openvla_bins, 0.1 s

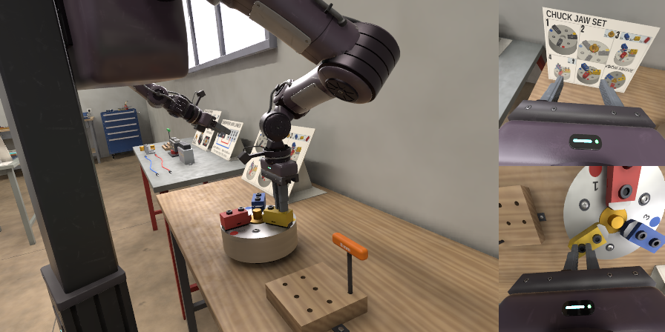R 83 102 800, 11 96 26, -41 -19 89, 13. L -106 -141 1243, 75 37 55, 53 17 -83, 70. Base. Camera 1232, -10 -96 -26

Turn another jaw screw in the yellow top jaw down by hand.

128 128 128 128 128 128 66 128 128 128 128 128 128 162 128 128 128
